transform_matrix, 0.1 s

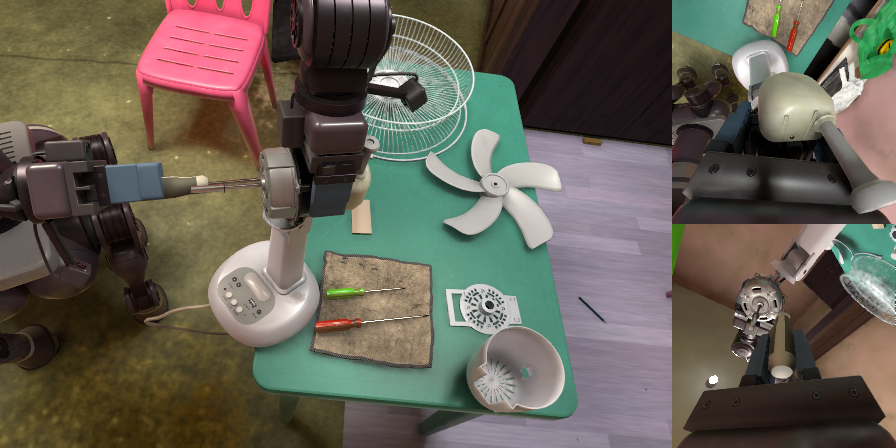R 459 345 1038, 21 97 -8, -64 7 -76, 25. L 533 514 1049, 19 -13 -97, 96 -20 22, 74. Camera 788 368 1447, -42 30 -86, 43 90 10
right matrix: 0.739 -0.641 0.208 0.459 -0.210 0.074 0.975 0.345 -0.640 -0.764 -0.080 1.038; gripper: 0.025
left matrix: 0.221 0.956 0.194 0.533 0.971 -0.198 -0.133 0.514 -0.089 0.218 -0.972 1.049; gripper: 0.074

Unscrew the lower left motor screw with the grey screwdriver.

right matrix: 0.740 -0.639 0.212 0.461 -0.214 0.075 0.974 0.348 -0.638 -0.766 -0.082 1.036; gripper: 0.000
left matrix: 0.213 0.959 0.189 0.532 0.973 -0.189 -0.136 0.513 -0.094 0.213 -0.972 1.055; gripper: 0.065
